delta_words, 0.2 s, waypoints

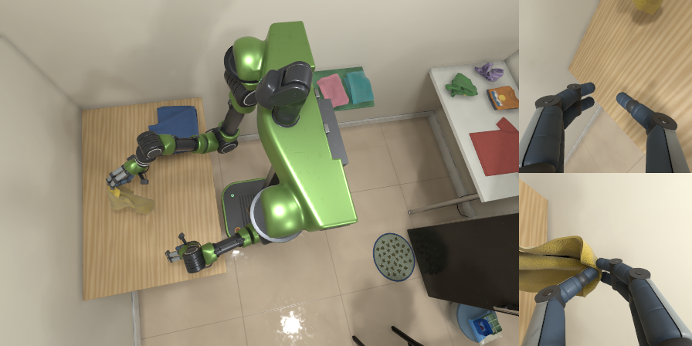R -467 1041 253, -79 23 -57, -19 -97 -13, 0, tips 0 -18 142, 12 -4 144, -12 -3 145. L -268 1294 15, -71 70 -2, 58 60 55, 30, tips 0 24 145, 12 -23 147, -12 -23 146. Base. Camera 1524, 8 95 29, 100 -9 0

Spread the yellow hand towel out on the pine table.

R down 9 tipaway 0t500525488i500481488m500480487 L left 24 up 3 away 28 tipaway 10 ccw 3 tipleft 6 close 1t500500500i500500500m500500500 B500500500
